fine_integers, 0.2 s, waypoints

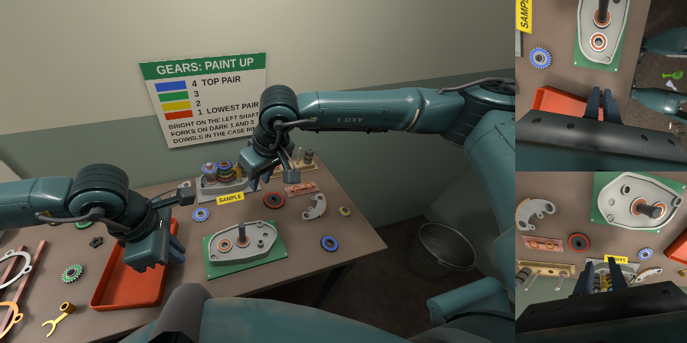R 449 -124 125, 20 9 -98, -39 92 0, 27. L 343 77 77, -1 -24 -97, -100 6 0, 9. Base. Camera 108 -22 497, 70 -20 -69, -27 -96 0
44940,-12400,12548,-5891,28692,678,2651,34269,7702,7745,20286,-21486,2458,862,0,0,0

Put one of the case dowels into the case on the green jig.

51652,-17443,12296,-2319,30261,164,2651,36088,178,12935,20197,-21551,2408,0,-36,21,1
